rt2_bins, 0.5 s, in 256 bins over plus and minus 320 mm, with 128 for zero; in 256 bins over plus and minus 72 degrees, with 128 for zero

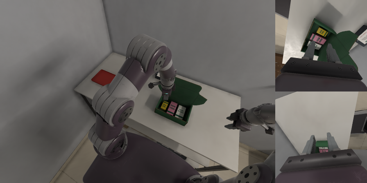R 459 -290 212, 21 6 -98, -98 -1 -21, 40. L 466 82 215, 17 -8 -98, 93 34 13, 40. Base. Head 29 54. Camera 7 36 848, 51 28 -81, 48 -88 0

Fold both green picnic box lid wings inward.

0 154 174 143 135 127 129 147 163 156 137 129 121 96 146 128 128 128 128 128
